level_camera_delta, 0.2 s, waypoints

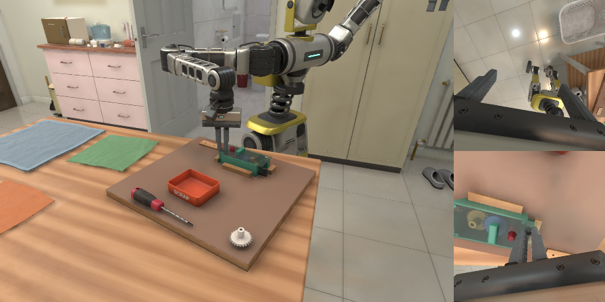R -15 397 773, 0 100 0, -100 0 10, 9. L 703 25 1059, 0 100 0, -76 0 -65, 110. Base. Camera 1400, 0 47 88, 100 0 0

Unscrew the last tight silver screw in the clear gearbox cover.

R499500499499452500491 L500500500 B500500500
